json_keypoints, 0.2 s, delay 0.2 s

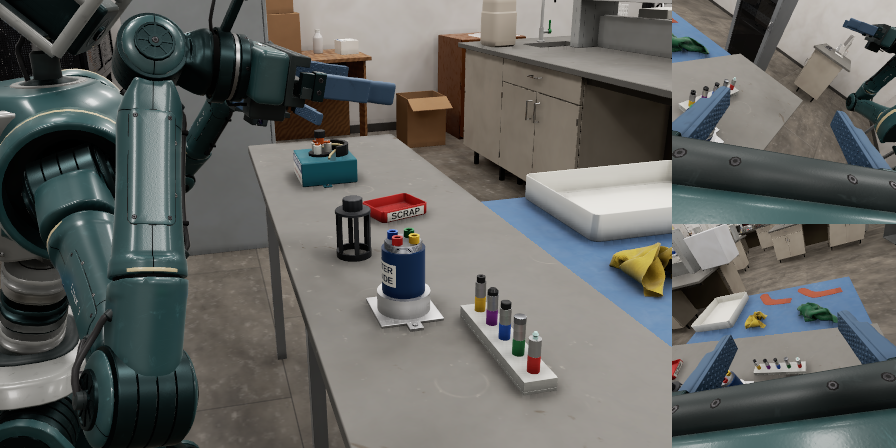R 347 -381 449, 98 4 -20, 3 -100 -3, 110. L 382 49 342, 24 -96 -14, -93 -27 26, 110. Base. Camera 98 -1041 553, 30 89 -34, 94 -33 -4
{"right": {"points": [229.3, -385.2, 473.4, 344.8, -315.9, 451.1, 348.7, -445.8, 447.2]}, "left": {"points": [353.3, 164.4, 358.5, 321.7, 31.7, 358.5, 442.4, 66.6, 325.1]}, "base": [0.0, 0.0, 0.000]}

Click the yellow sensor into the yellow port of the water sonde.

{"right": {"points": [229.3, -385.3, 473.3, 344.8, -316.1, 451.1, 348.7, -446.0, 447.1]}, "left": {"points": [353.3, 164.3, 358.3, 321.7, 31.6, 358.3, 442.4, 66.5, 324.9]}, "base": [31.8, -1.7, -0.192]}
